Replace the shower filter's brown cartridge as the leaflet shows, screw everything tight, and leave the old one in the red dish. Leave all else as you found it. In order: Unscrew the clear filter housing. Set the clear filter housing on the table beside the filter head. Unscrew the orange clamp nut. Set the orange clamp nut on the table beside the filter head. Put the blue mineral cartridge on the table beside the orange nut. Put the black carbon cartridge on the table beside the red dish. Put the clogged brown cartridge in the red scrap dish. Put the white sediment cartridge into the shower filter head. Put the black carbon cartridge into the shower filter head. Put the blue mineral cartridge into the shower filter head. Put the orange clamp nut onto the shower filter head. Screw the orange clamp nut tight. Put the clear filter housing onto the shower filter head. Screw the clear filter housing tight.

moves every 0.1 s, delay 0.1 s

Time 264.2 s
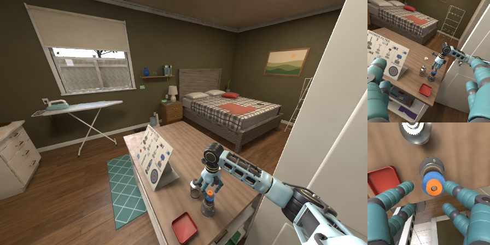C524 R532637349500600500599500514039t519472631i519528631m481528631r481472631e590595299 L424534280562527574578472444112t519566631i519434631m481434631r481566631e382590213

hold
R501501497
hold
hold
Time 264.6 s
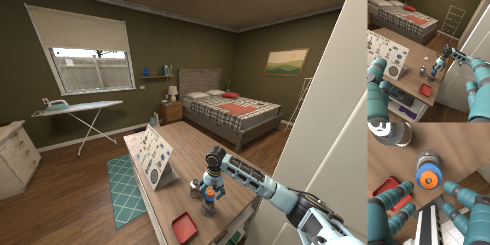C524 R533639347500600500599500490039t519472631i519528631m481528631r481472631e591596298 L423534280562527574579472445112t519566631i519434631m481434631r481566631e382590213

hold
R499505500501510500500e498501501
R498511501501519500500
R498514500500518500500
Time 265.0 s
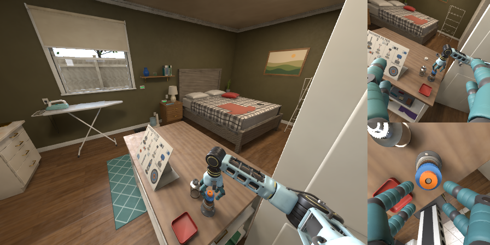C524 R533640348500600500598500480039t519472631i519528631m481528631r481472631e590597298 L423534280562527574579472445112t519566631i519434631m481434631r481566631e382590213

R499514499
R500510499
R500505499
hold
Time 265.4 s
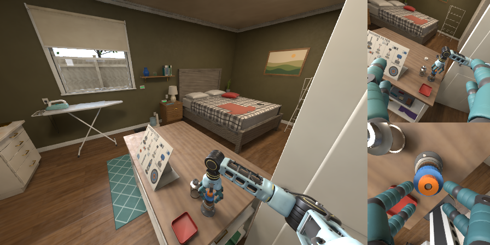C524 R533644348500600500596500472039t519472631i519528631m481528631r481472631e590598297 L423534280562527574579472445112t519566631i519434631m481434631r481566631e382590213

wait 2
Rt500513500i500489500m500488500r500511500
Ri500488500
Rt500509499i500488500m500488499r500512500
R501499499500499500500t500501499i500499500m500494500r500505500
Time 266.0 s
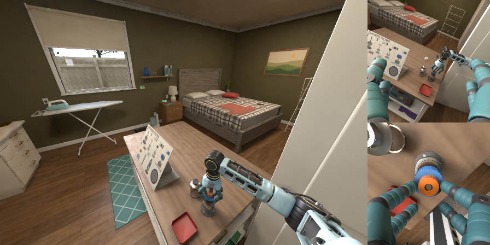C524 R532644348500600500596500472024t519481632i519521631m481519631r481480631e589598297 L424534280562527574579472445112t519566631i519434631m481434631r481566631e382590213

Rt500503499i500498499m500499500r500501500
Rt500515495i500482493m500484494r500515494
R501499499500499500500t500525489i500467483m500470483r500529484
R501499499500498500500t500531484i500459474m500464475r500536476
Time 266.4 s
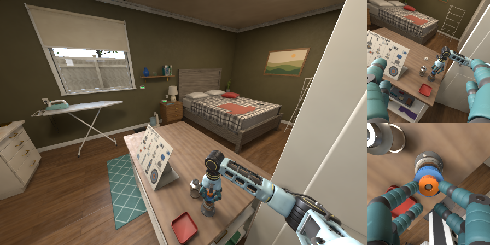C524 R532644348500600500596500473022t519481631i519519631m481510629r481489629e590598297 L424534280562527574579472445112t519566631i519434631m481434631r481566631e382590213

R503499499501493500500t500528486i500462477m500476483r500524484
R504499499501486500500t500525488i500464480m500480487r500520487
R505499499501478500500t500524488i500466481m500481488r500519488
R506499499500471500500t500523489i500467482m500482489r500518489
